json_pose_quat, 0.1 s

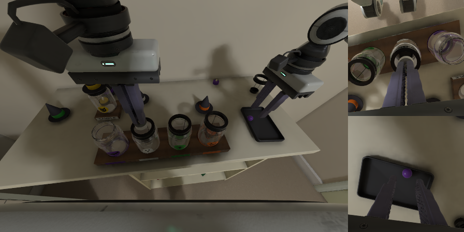R 431 -320 978, 0 0 -100, 99 15 0, 36. L 318 88 1077, 0 0 -100, -2 100 0, 5. Base. Head 0 52. Camera 145 0 1308, 61 0 -79, 0 -100 0
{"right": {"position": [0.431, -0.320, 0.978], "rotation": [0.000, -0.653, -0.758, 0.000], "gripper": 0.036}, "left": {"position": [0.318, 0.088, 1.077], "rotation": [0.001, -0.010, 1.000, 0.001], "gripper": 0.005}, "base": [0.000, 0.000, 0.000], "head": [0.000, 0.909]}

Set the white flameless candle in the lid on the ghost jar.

{"right": {"position": [0.432, -0.318, 0.960], "rotation": [0.000, -0.662, -0.749, 0.000]}, "left": {"position": [0.319, 0.087, 1.045], "rotation": [-0.002, -0.009, 1.000, 0.001], "gripper": 0.000}, "head": [-0.002, 0.907]}
